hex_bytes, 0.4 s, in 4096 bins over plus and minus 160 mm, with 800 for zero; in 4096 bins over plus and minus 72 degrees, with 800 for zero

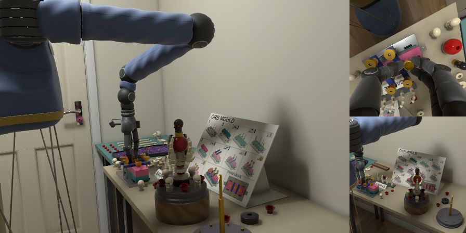R -215 408 1612, 0 100 5, 12 -5 99, 15, tips 0 -21 176, 15 17 178, -15 18 178. Base. Camera 505, -1 15 99, 100 5 0

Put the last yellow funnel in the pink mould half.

800800800800800800DAB8007DA805800852802800847802800800800
